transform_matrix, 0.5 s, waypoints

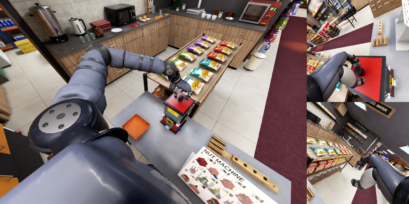R 459 -370 560, 51 24 -82, 75 34 57, 37, tips 15 20 124, 23 73 125, 6 73 126, -10 40 66, -21 39 60. L 540 185 331, -1 1 -100, -60 80 1, 42, tips 15 -18 125, 24 -75 126, 6 -75 125, -10 -40 66, -22 -39 60. Base. Head 40 52. Camera 107 48 824, 47 40 -79, 65 -76 0
right matrix: -0.419 0.750 0.512 0.459 0.908 0.343 0.241 -0.370 0.005 0.566 -0.824 0.560; gripper: 0.037; thumb: 0.015 0.020 0.124; index: 0.023 0.073 0.125; middle: 0.006 0.073 0.126; ring: -0.010 0.040 0.066; little: -0.021 0.039 0.060
left matrix: -0.802 -0.597 -0.007 0.540 -0.597 0.802 0.012 0.185 -0.002 0.013 -1.000 0.331; gripper: 0.042; thumb: 0.015 -0.018 0.125; index: 0.024 -0.075 0.126; middle: 0.006 -0.075 0.125; ring: -0.010 -0.040 0.066; little: -0.022 -0.039 0.060
base: 0.000 0.000 0.000
head: 0.702 0.909

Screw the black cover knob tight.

right matrix: -0.419 0.750 0.512 0.460 0.908 0.343 0.241 -0.370 0.005 0.566 -0.824 0.560; thumb: 0.014 0.020 0.124; index: 0.024 0.072 0.125; middle: 0.006 0.072 0.126; ring: -0.010 0.040 0.065; little: -0.021 0.039 0.059
left matrix: -0.217 -0.976 -0.011 0.541 -0.976 0.217 0.001 0.185 0.001 0.010 -1.000 0.332; little: -0.021 -0.039 0.060
head: 0.695 0.909
